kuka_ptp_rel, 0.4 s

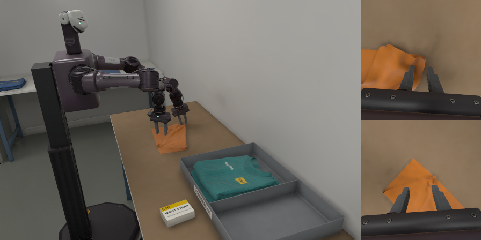R joints 91 28 -111 100 -70 -3 116, 447 -100 913, 0 0 -100, -71 71 0, 46. L joints 81 9 -123 42 -49 9 43, 666 154 829, 22 0 -98, 98 0 22, 25. Torso joints 799. Base. Camera 107 -1569 1645, 27 87 -40, 95 -32 -5

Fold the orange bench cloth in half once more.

R: PTP_REL {A1 -2.71, A2 -0.41, A3 1.40, A4 -0.41, A5 -0.28, A6 -2.38, A7 11.17}
L: PTP_REL {A1 2.84, A2 1.69, A3 1.19, A4 3.77, A5 -3.54, A6 0.62, A7 0.30}
L: GRIP(28.8)
